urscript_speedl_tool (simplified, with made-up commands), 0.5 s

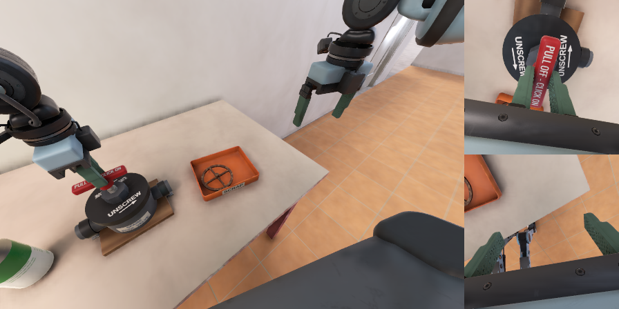R 217 213 340, 0 100 0, 95 0 31, 110. L -295 281 201, 0 100 0, -60 0 80, 21. Base. Camera 463, 0 72 70, 100 0 0

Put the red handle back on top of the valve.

right: speedl(in_tool([0.000, 0.000, 0.000, 0.00, 0.00, 0.00]), a=5)
right: rq_move(0)
left: speedl(in_tool([-0.001, 0.001, 0.019, 0.00, 0.00, 0.00]), a=5)
left: rq_move(255)
set_base([0.000, 0.000, 0.000])
